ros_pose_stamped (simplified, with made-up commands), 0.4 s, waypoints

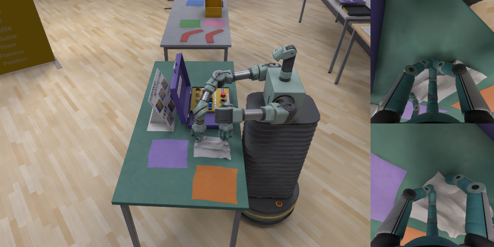R 532 96 16, 6 2 -100, -100 0 -6, 21, tips 0 -4 146, 37 17 146, -10 6 147. L 357 94 34, 3 1 -100, -88 47 -2, 1, tips 0 10 146, 6 -2 148, -8 -3 146. Base. Camera 475 1464 1354, 8 -75 -66, -100 -7 -4
right_pose: {position: {x: 0.5323, y: 0.0956, z: 0.0162}, orientation: {x: -0.708, y: 0.705, z: -0.011, w: 0.028}}
right_gripper: {position: 0.0212}
right_thumb: {thumb_x: 0.0000, thumb_y: -0.0044, thumb_z: 0.1465}
right_index: {index_x: 0.0366, index_y: 0.0168, index_z: 0.1460}
right_middle: {middle_x: -0.0096, middle_y: 0.0056, middle_z: 0.1467}
left_pose: {position: {x: 0.3575, y: 0.0943, z: 0.0339}, orientation: {x: -0.513, y: 0.858, z: -0.002, w: 0.015}}
left_gripper: {position: 0.0007}
left_thumb: {thumb_x: 0.0000, thumb_y: 0.0095, thumb_z: 0.1459}
left_index: {index_x: 0.0061, index_y: -0.0023, index_z: 0.1480}
left_middle: {middle_x: -0.0083, middle_y: -0.0032, middle_z: 0.1462}
base: {forward: 0.0000, left: 0.0000, turn_left: 0.000}

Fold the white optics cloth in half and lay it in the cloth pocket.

right_pose: {position: {x: 0.5282, y: 0.1024, z: 0.0135}, orientation: {x: -0.707, y: 0.706, z: -0.009, w: 0.030}}
right_gripper: {position: 0.0042}
right_thumb: {thumb_x: 0.0000, thumb_y: -0.0005, thumb_z: 0.1466}
right_index: {index_x: 0.0358, index_y: 0.0200, index_z: 0.1469}
right_middle: {middle_x: -0.0023, middle_y: 0.0010, middle_z: 0.1464}
left_pose: {position: {x: 0.3574, y: 0.0945, z: 0.0339}, orientation: {x: -0.513, y: 0.858, z: -0.002, w: 0.015}}
left_gripper: {position: 0.0401}
left_thumb: {thumb_x: 0.0000, thumb_y: -0.0182, thumb_z: 0.1265}
left_index: {index_x: -0.0303, index_y: 0.0179, index_z: 0.1114}
left_middle: {middle_x: 0.0274, middle_y: 0.0159, middle_z: 0.1137}
base: {forward: 0.0000, left: 0.0001, turn_left: 0.000}
